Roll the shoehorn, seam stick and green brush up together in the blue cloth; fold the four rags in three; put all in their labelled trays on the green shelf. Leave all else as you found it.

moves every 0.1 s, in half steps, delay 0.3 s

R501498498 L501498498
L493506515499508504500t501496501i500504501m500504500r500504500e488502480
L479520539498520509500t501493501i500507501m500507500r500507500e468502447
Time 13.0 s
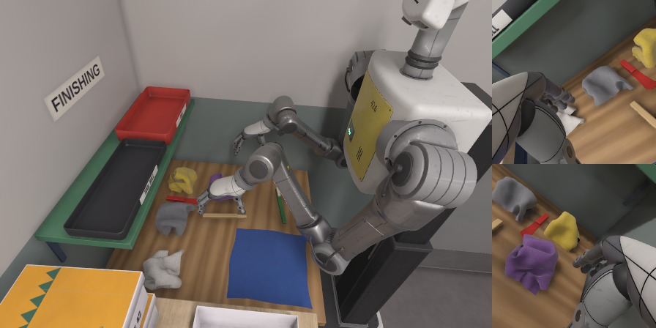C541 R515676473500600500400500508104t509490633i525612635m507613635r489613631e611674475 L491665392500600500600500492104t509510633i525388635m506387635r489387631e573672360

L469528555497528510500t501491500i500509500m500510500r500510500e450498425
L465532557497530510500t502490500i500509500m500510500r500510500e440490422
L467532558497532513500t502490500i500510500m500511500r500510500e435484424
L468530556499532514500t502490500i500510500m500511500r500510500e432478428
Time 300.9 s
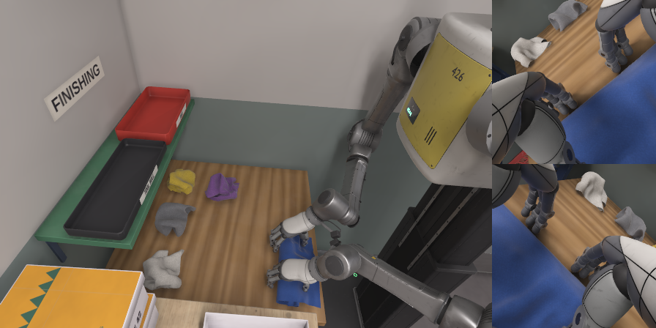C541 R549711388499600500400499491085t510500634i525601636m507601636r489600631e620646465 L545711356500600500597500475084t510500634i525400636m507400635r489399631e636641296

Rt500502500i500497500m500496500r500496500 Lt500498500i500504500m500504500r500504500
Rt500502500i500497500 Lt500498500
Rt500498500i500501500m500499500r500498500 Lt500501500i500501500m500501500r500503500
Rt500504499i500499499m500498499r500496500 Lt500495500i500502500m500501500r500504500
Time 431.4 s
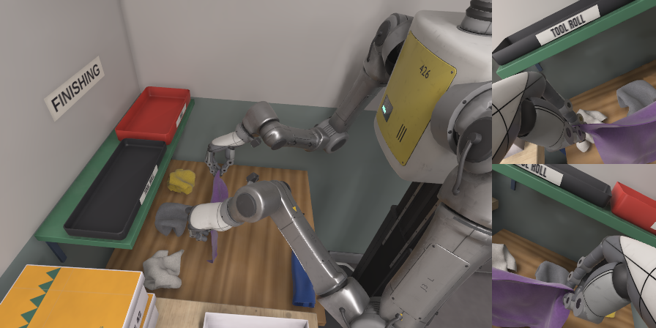C541 R486653418490598481401492513000t518545632i524560634m506560634r489556631e587644462 L482653363493598521600507498000t518454635i527446636m506450635r489448631e571638297

Rt500510496 Lt502481493
Rt500510496 Lt502481493
Rt500510496 Lt502481492
Rt500510496 Lt502481492
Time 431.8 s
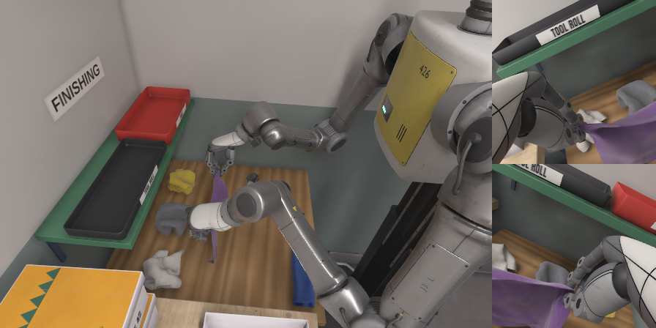C541 R486653418490598481401492513000t518545632i524560635m506560634r489556631e587644462 L482653363493598521600507498000t518454635i527447636m506450635r489448631e571638297

Rt500510496 Lt502481492
Rt500510496 Lt502481493
Rt500510496 Lt502481493
Rt500510496 Lt502481493
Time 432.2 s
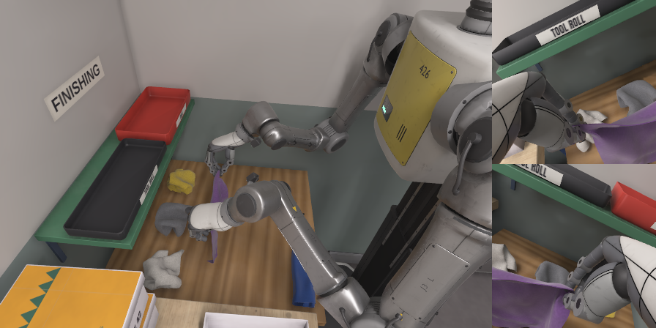C541 R486653418490598481401492513000t518545632i524560634m506560634r489556631e587644462 L482653363493598521600507498000t518454635i527447636m506450635r489448631e571638297

Rt500510496 Lt502481492
Rt500510496 Lt502481492
Rt500510496 Lt502481492
Rt500510496 Lt502481493
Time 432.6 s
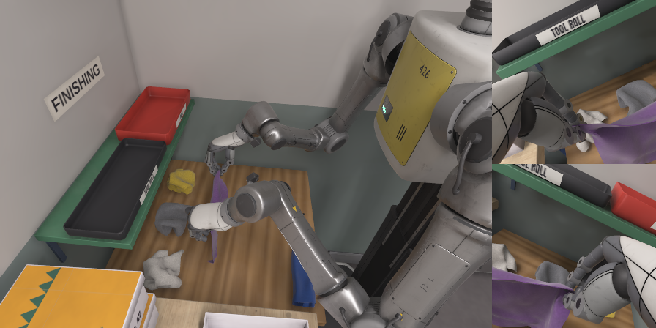C541 R486653418490598481401492513000t518545632i524560635m506560634r489556631e587644462 L482653363493598521600507498000t518454635i527446636m506450635r489448631e571638297

R506500499t500510496 L507500501t502481493
R517506498500500503500t500510496 L517506501500500503500t502481493
R528512499499500504500t500510496e531506509 L528512499501500506500t502481492
R537514499499500504500t500510496 L535514497501500506500t502481492
R537514499501500506500t500510496 L535514497501500506500t502481492
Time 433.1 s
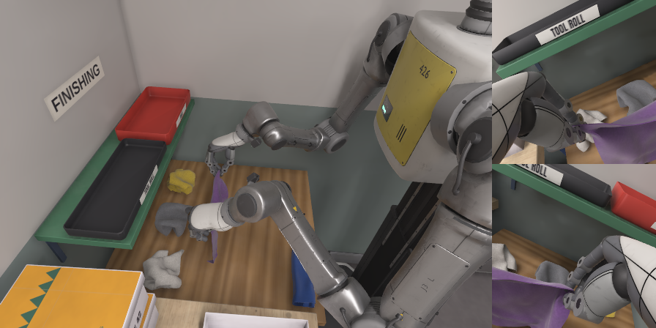C541 R486653418490598481401492513000t518545632i524560635m506560634r489556631e587644462 L482653363493598521600507498000t518454635i527446636m506450635r489448631e572639297

R535516497501502506500t500510496 L535514497501498506500t502481493
R535516497499502504500t500510496 L535514497t502481493
R538512497t500510496 L538514497500500503500t502481493
R541512497500500503500t500510496 L540514498500500503500t502481492
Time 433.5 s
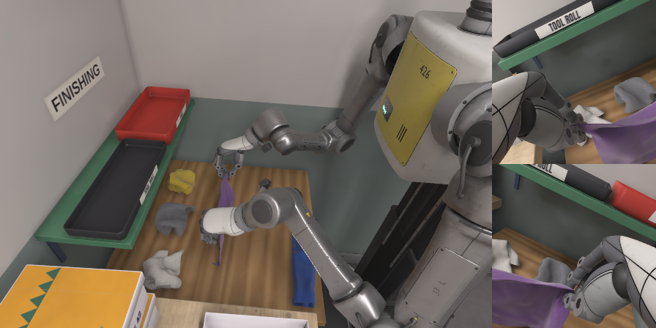C541 R493656418486597481402488513000t518545632i524560635m506560634r489556631e595645463 L489656362489597522599512498000t518454635i527447636m506450635r489448631e580640295

R544514496t500510496 L542512498t502481492e543500491
R544512496500500503500t500510496 L545512498500500503500t502481492e543500491
R544510496t500510496 L545512498t502481493e547500492
R544512496t500510496 L544512496500498503500t502481493e548500494
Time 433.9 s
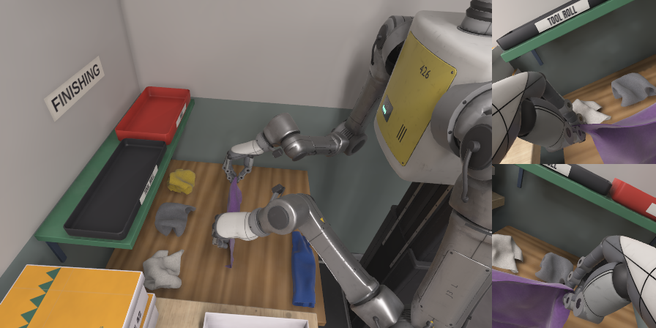C541 R500659417484597481402486514000t518545632i524560635m506560634r489556631e605646463 L495659362487597522599513498000t518454635i527446636m506450635r489448631e589642295

R545512498500500503500t500510496 L544512496t502481493
R545514498t500510496 L547514496499500502500t502481492
R547512496t500510496 L547512496t502481492
R548512497t500510496e548492504 L548512497t502481492
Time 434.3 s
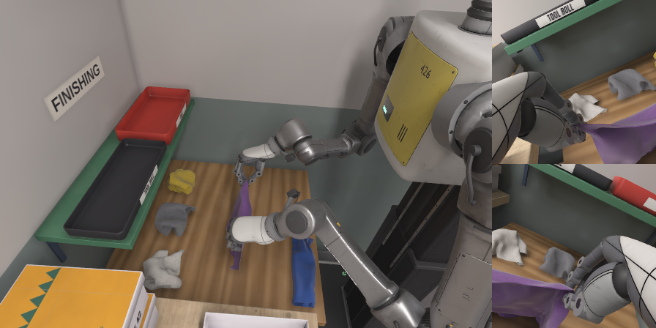C541 R510662417482597481402485514000t518545632i524560635m506560634r489556631e615646463 L505662361485596522599516499000t518454635i527446636m506450635r489448631e599642293

R548512497t500510496e549490506 L548512497t502481493
R548512497t500510496e550490504 L548512497t502481493
R547512496t500510496e550490501 L547512496t502481493
R544514496t500510496e548488500 L545512498t502481492
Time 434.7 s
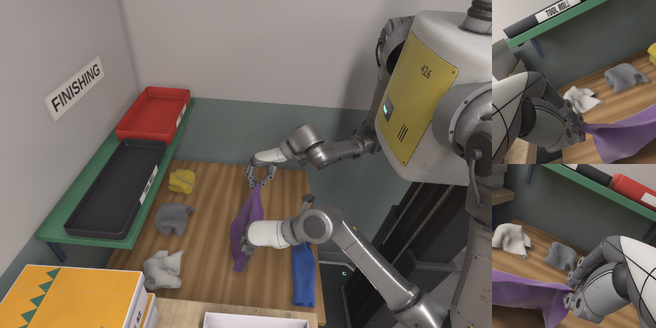C541 R519665416481596481402484514000t518545632i524560635m506560634r489556631e626645463 L515665360484596522599516499000t518454635i527447636m506450635r489448631e610641292

R538514497t500510496e541488499 L538514497t502481492
R531516499t500510496e534490502 L531516499t502481492
R524518499t500510496e526492503 L524518499501500498500t502481493
R521520499500500497500t500510496e520494503 L518518499t502481493
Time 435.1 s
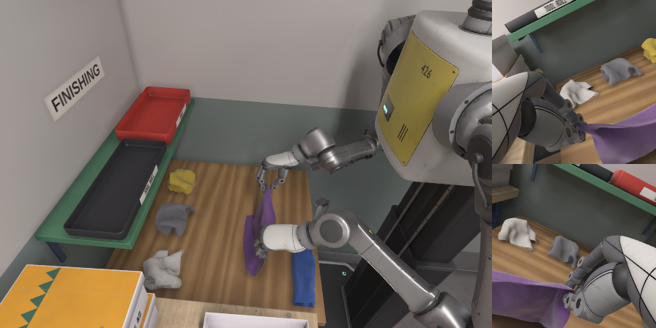C541 R528667415481596481402484514000t518545632i524560635m506560634r489556631e636643463 L524667360484596521599516499000t518454635i527447636m506450635r489448631e620638291

R517522498t500510496 L517522498500500497500t502481493
R516524500500500497500t500510496 L516526500t502481492
R513526500t500510496 L514526498500500497500t502481492
R511528499498500499500t500510496 L511528499t502481492
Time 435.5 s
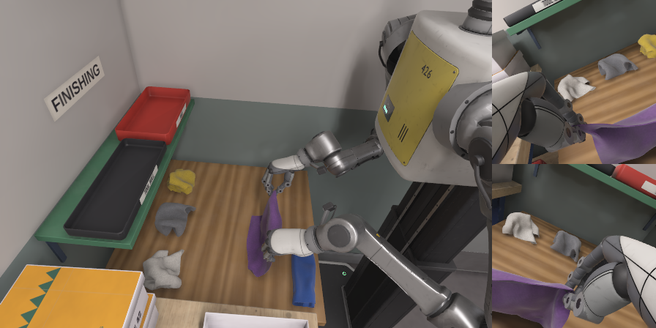C541 R533671415482597481402485514000t518545632i524560635m506560634r489556631e642641463 L529671359485596522599515499000t518454635i527446636m506450635r489448631e626637290

R508530499500500497500t500510496 L508528499500502497500t502481493
R504526501t500510496 L504526501t502481493
R502514501t500510496 L503516500t502481493
Rt500510496 Lt502481492
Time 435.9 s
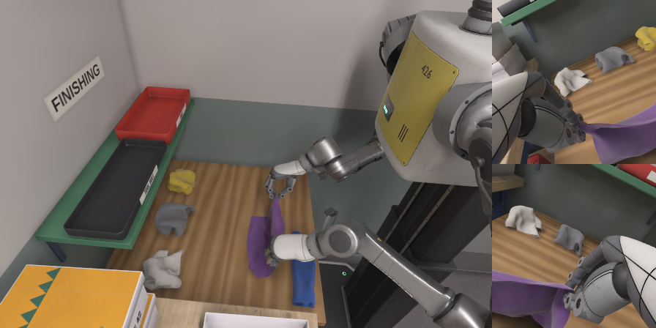C541 R536677414484597481402486514000t518545632i524560635m506560634r489556631e645640463 L531677359487597522599514499000t518454635i527447636m506450635r489448631e630636291

Rt500510496 Lt502481492
Rt500510496 Lt502481492
Rt500510496 Lt502481493
Rt500510496 Lt502481493
R497500500498500499500t500510496 L496500502t502481493
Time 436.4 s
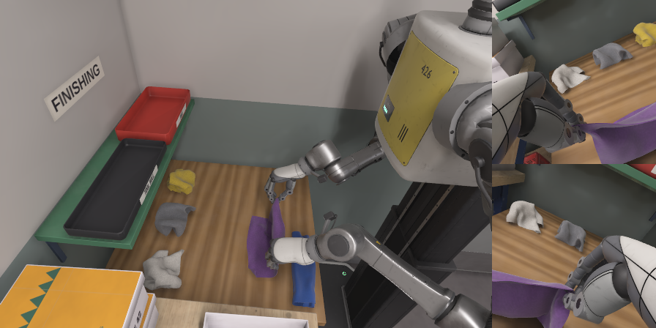C541 R536680415484597481402487514000t518545632i524560635m506560634r489556631e645640463 L532680359488597522599513498000t518454635i527447636m506450635r489448631e630636291

R483502502498498496500t500510496 L480500502500500497500t502481492
R468502502499498494500t500510496 L466502504501500493500t502481492e449512493
R459504503501498493500t500510496 L461504505499502492500t502481492
R458508505499498492500t500510496 L459508503499502492500t502481493
R461510505499498492500t500510496e444512512 L462508503499502492500t502481493
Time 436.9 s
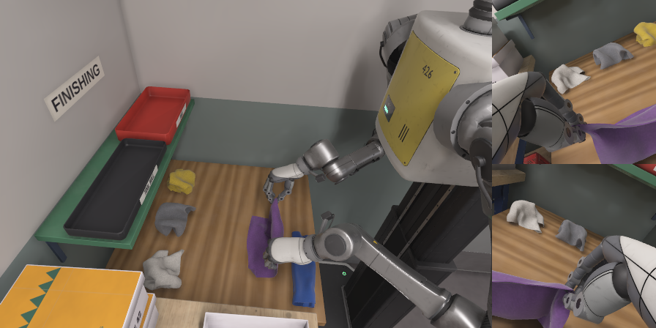C541 R534680415486597480402489514000t518545632i524560635m506560634r489556631e643640463 L529680359489597522599512498000t518454635i527446636m506450635r489448631e628637291

R463510504499498492500t500510496e446512511 L463510504499502492500t502481493
R463510504499498492500t500510496e445510508 L462512503499502492500t502481492
R461514505499498492500t500510496e445508505 L460514502499502492500t502481492
R459520503499498492500t500510496e446506503 L459518503499502492500t502481492
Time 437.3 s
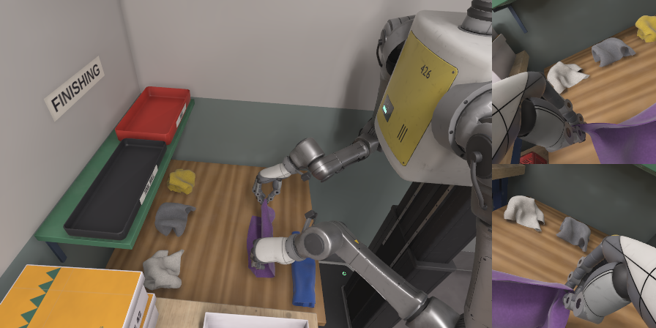C541 R525683415492598480401495512000t518545632i524560634m506560634r489556631e632643465 L521682360496598521600505497000t518454635i527446636m506450635r489448631e616639290

R460524502500498490500t500510496e448506502 L459522503499502492500t502481493
R463524504500498490500t500510496e450504502 L463524504499502492500t502481493
R466524504501500493500t500510496e455502502 L468524502499502492500t502481493
R472524503499500494500t500510496e463502501 L473526502501500493500t502481492
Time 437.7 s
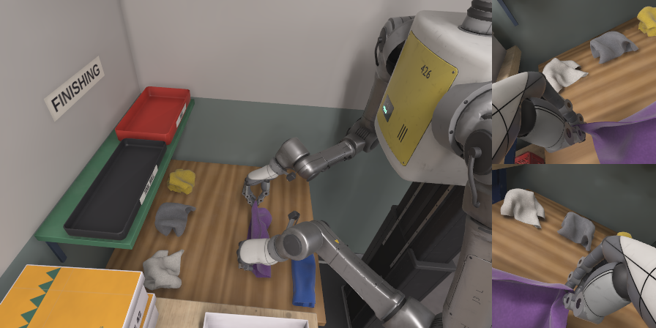C541 R517687416499598479401502511000t518545632i524560634m506560634r489556631e621645466 L513686361502598521600499495000t518454635i527447636m506450635r489448631e605641291

R478526503t500510496 L476526501499500494500t502481492
R478526503500498497500t500510496 L478526503t502481492
R480526502499498494500t500510496 L480526502500502497500t502481493
R480528502t500510496 L483528502501502496500t502481493
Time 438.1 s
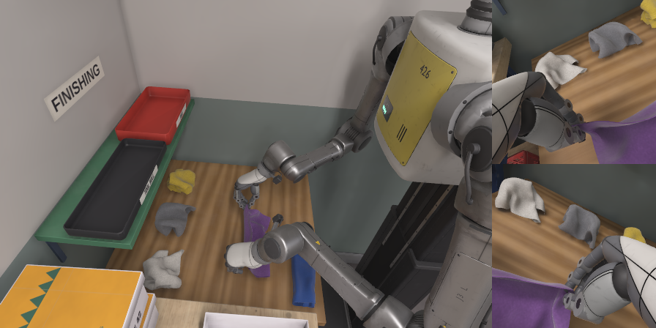C541 R511691416505598479401507510000t518545632i524560634m506560634r489556631e611646466 L506691361508598520600493494000t518454635i527446636m506450635r489448631e595641292

R486526502500500497500t500510496 L484524500t502481493
R493514502t500510496 L493514499498500499500t502481492
Rt500510496 Lt502481492
Rt500510496 Lt502481492
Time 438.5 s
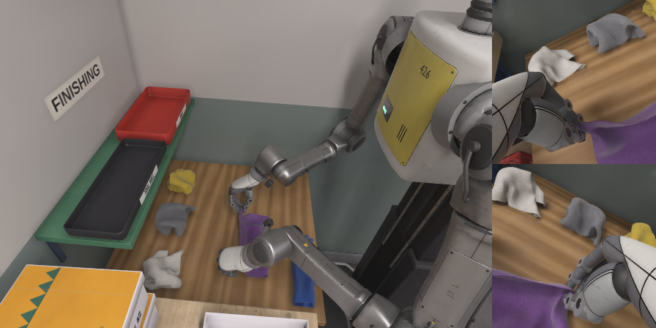C541 R506699417508597478401511509000t518545632i524560634m506560634r489556631e606646466 L502698361512597520599489493000t518454635i527446636m506450635r489448631e590641294

Rt500510496 Lt502481493
Rt500510496 L502498501t502481493
R503492500t500510496 L504494501t502481493
R511476499500500503500t500510496 L510478500500500503500t502481492
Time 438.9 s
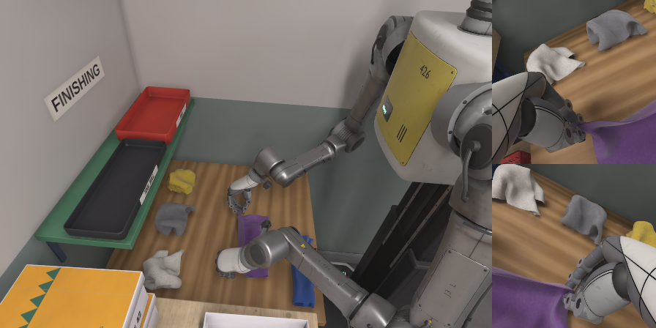C541 R505700417509597479401511509000t518545632i524560634m506560634r489556631e605646466 L501699361512597519599489493000t518454634i527446636m506450635r489448631e589642294

R518462499t500510496 L518462499500498503500t502481492
R524458499501502506500t500510496 L525456497502498504500t502481492
R527458498t500510496 L527458498501498506500t502481493
R527460498500500503500t500510496 L525458497t502481493
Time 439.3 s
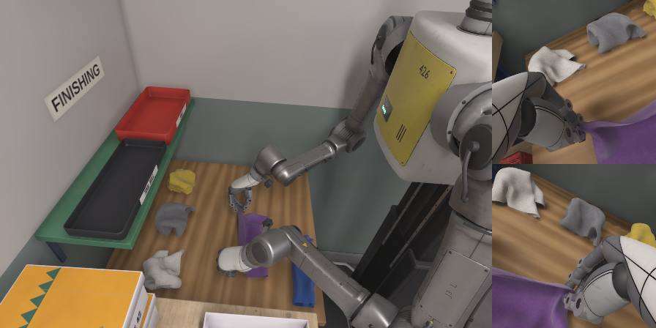C541 R506697417508597479401510509000t518545632i524560634m506560634r489556631e606646466 L502697361511597520599490493000t518454635i527446636m506450635r489448631e590642294

R525460497501500506500t500510496 L527460498499500504500t502481493e517494485
R527462498501502506500t500510496 L527462498501500506500t502481492
R531462499501502506500t500510496e529498505 L531462499502500507500t502481492
R535462497499500507500t500510496e531496506 L535462497501498508500t502481492
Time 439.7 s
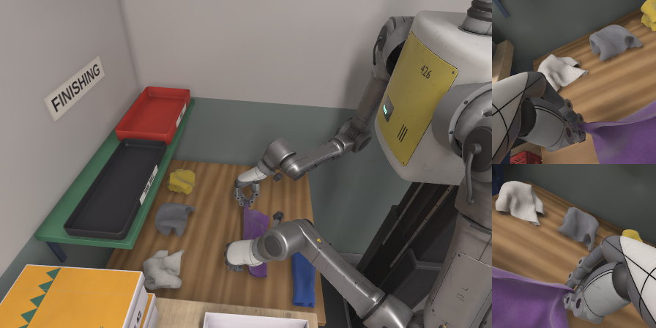C541 R511688417504598479401506510000t518545632i524560634m506560634r489556631e611646466 L507688361508598520600493495000t518454635i527446636m506450635r489448631e595641292

R535462497501500508500t500510496e535496504 L535462497499498507500t502481493
R535464497501502508500t500510496e537496499 L537464499499498507500t502481493
R532470498501502506500t500510496 L532470498501498506500t502481493
R520482498t500510496 L518484499t502481492
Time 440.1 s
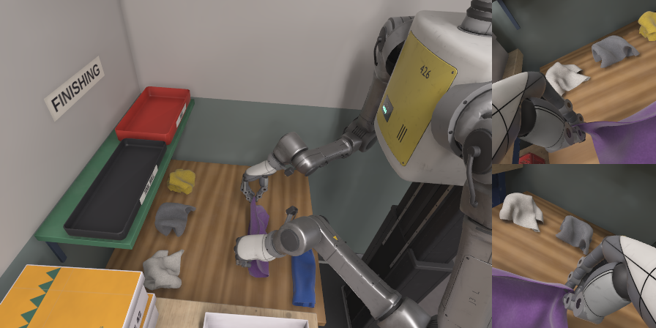C541 R517680416499598479401501511000t518545632i524560634m506560634r489556631e618645467 L513680360502598521600499496000t518454635i527447636m506450635r489448631e602640289

Rt500510496 L507494501t502481492
R500500500500500500500t500510496 Lt502481492
Rt500510496 L500500500t502481493
Rt500510496 Lt502481493
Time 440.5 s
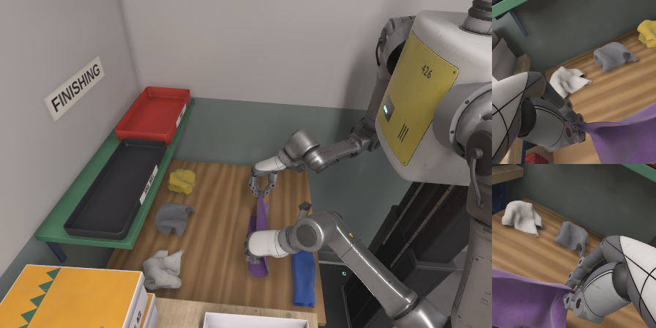C541 R522675416495598480401498512000t518545632i524560634m506560634r489556631e624645467 L518675360498598521600503497000t518454635i527446636m506450635r489448631e608640289

Rt500510496 Lt502481493
Rt500510496 Lt502481492
R503498500t500510496 Lt502481492
R503500500t500510496 Lt502481492
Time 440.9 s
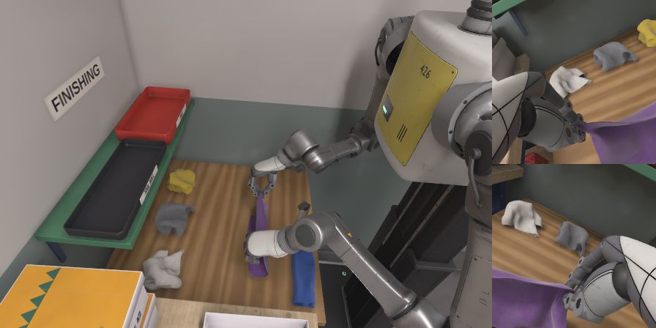C541 R522675416495598480401498512000t518545632i524560634m506560634r489556631e624645466 L518675360499598521600502497000t518454635i527446636m506450635r489448631e608640289

Rt500510496 Lt502481493
R503498500t500510496 Lt502481493
Rt500510496 Lt502481493
Rt500510496 Lt502481492
Rt500510496 Lt502481492
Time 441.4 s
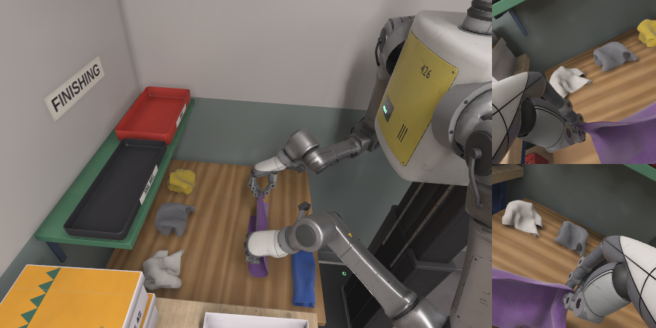C541 R522675416495598480401498512000t518545632i524560634m506560634r489556631e624645466 L518675360499598521600502497000t518454635i527447636m506450635r489448631e608640289

Rt500510496 Lt502481492
R521506499499500504500t500510496 L521504499499500504500t502481493
R548514497499502507500t500510496 L548514497499500507500t502481493
R562518496501502508500t500510496 L564518497501498508500t502481493
R558518495500502510500t500510496 L558520497503498510500t502481492
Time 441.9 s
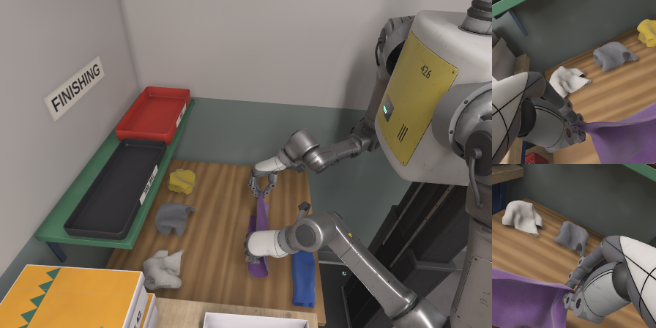C541 R523675415495598480401497512000t518545632i524560634m506560634r489556631e624645466 L518675360498598521600502497000t518454635i527447636m506450635r489448631e608640289

R540522498t500510496 L538520497501498508500t502481492
R524524499500500503500t500510496 L522522497t502481492
R511522499t500510496 L513522500t502481493
R507520501t500510496e508496503 L507522501t502481493
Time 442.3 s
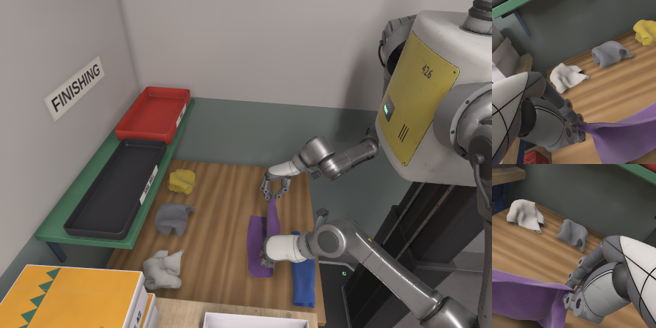C541 R534679415489597480401491513000t518545632i524560634m506560634r489556631e638642465 L529679359492597521600509497000t518454635i527446636m506450635r489448631e622637289

R496516502500500497500t500510496e488502509 L494516501500502497500t502481493
R480514502499498494500t500510496 L479512501501502493500t502481492
R459512503499498492500t500510496 L459510503500502490500t502481492e438512492
R445510505500498490500t500510496 L445510505500502490500t502481492e425514495
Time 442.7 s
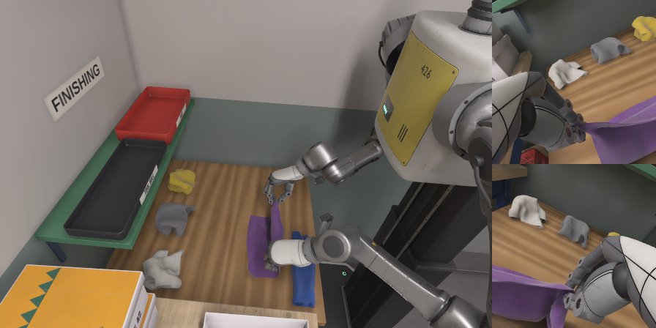C541 R536683415488597480401491513000t518545632i524560634m506560634r489556631e643640465 L531683359491597521600509498000t518454635i527446636m506450635r489448631e628636290

R439514506500498490500t500510496 L441516504499502492500t502481493e426514500
R442520505499498492500t500510496 L443520504499502492500t502481493e431512504
R451526504497498490500t500510496 L451524504499502492500t502481493e437508506
R458526505499498492500t500510496 L458526505499502492500t502481492e443506508
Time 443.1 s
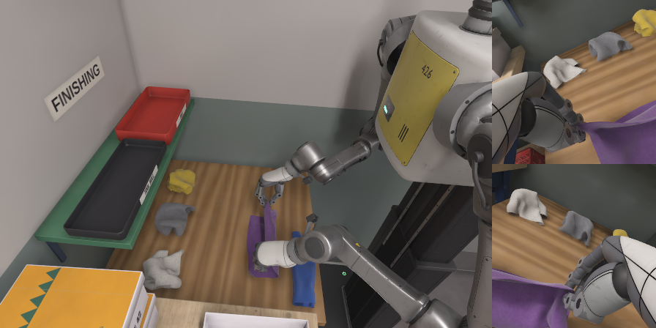C541 R527686415494598480401497512000t518545632i524560634m506560634r489556631e633643466 L523686360498598522600503496000t518454635i527447636m506450635r489448631e617639289

R466526504499498494500t500510496 L466526504499500494500t502481492e455504508
R475524503500500497500t500510496 L473524502500500497500t502481492e468504508
R480522502t500510496 L480522502t502481493
R483520502500500500500t500510496 L484520500500500497500t502481493
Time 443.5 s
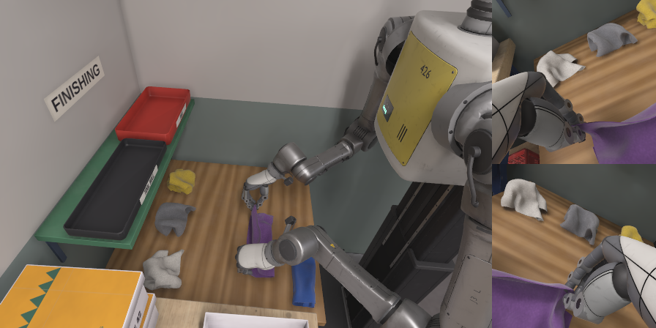C541 R517692416501598479401504510000t518545632i524560634m506560634r489556631e619645467 L512692360505598521600496495000t518454635i527446636m506450635r489448631e603640290

R489518501t500510496 L487518500t502481493
R492516501500500497500t500510496 L490516503t502481492
R494512501t500510496 L496512502t502481492
R499504502t500510496 Lt502481492
